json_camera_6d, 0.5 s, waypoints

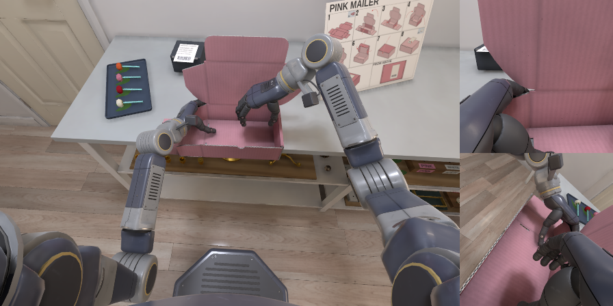R 80 -91 612, 0 54 84, -100 -4 3, 62, tips 15 8 125, 21 86 126, 4 86 126, -13 86 122, -28 88 109. L -64 -115 705, 63 11 77, 18 94 -28, 70, tips 15 -4 125, 20 -89 126, 4 -89 125, -12 -90 122, -27 -89 109. Base. Camera 564, 0 -53 -85
{"right": {"position": [0.080, -0.091, 0.612], "rotation": [-0.045, 0.842, -0.538, -0.999, -0.037, 0.026], "gripper": 0.062, "thumb": [0.015, 0.008, 0.125], "index": [0.021, 0.086, 0.126], "middle": [0.004, 0.086, 0.126], "ring": [-0.013, 0.086, 0.122], "little": [-0.028, 0.088, 0.109]}, "left": {"position": [-0.064, -0.115, 0.705], "rotation": [0.753, -0.317, -0.577, 0.183, 0.943, -0.279], "gripper": 0.070, "thumb": [0.015, -0.004, 0.125], "index": [0.020, -0.089, 0.126], "middle": [0.004, -0.089, 0.125], "ring": [-0.012, -0.090, 0.122], "little": [-0.027, -0.089, 0.109]}, "base": [0.000, 0.000, 0.000]}

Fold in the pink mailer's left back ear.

{"right": {"position": [0.075, -0.051, 0.676], "rotation": [-0.047, 0.843, -0.536, -0.999, -0.041, 0.023], "gripper": 0.062, "thumb": [0.015, 0.008, 0.125], "index": [0.021, 0.086, 0.126], "middle": [0.004, 0.085, 0.126], "ring": [-0.013, 0.086, 0.122], "little": [-0.027, 0.087, 0.109]}, "left": {"position": [-0.064, -0.114, 0.707], "rotation": [0.757, -0.311, -0.574, 0.180, 0.945, -0.274], "gripper": 0.072, "thumb": [0.011, -0.004, 0.124], "index": [0.020, -0.089, 0.126], "middle": [0.004, -0.090, 0.125], "ring": [-0.012, -0.090, 0.122], "little": [-0.026, -0.083, 0.110]}, "base": [0.000, 0.000, 0.000]}
